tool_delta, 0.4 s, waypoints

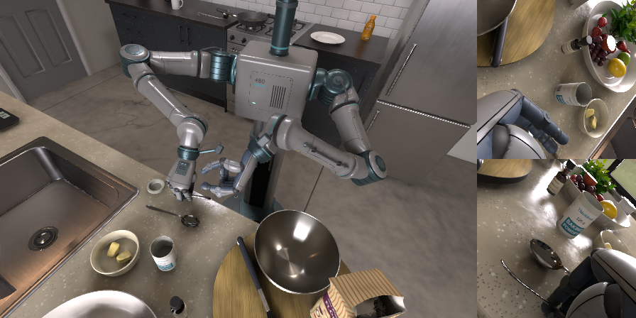R -132 627 440, 0 100 0, -30 0 -95, 0, tips 16 45 118, 24 52 120, 5 49 121, -8 29 65, -17 31 57. L -60 455 375, -99 16 6, -10 -81 58, 21, tips 15 -29 121, 23 -66 123, 7 -65 122, -8 -31 78, -18 -32 70. Camera 647, 3 71 70, 100 -4 0

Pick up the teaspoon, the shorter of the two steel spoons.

R497503450497488490500t500504499i499496498m500497500r500500499l501500501 L500499500500500501505t500503501i501498500m500497501r500500501l500500500
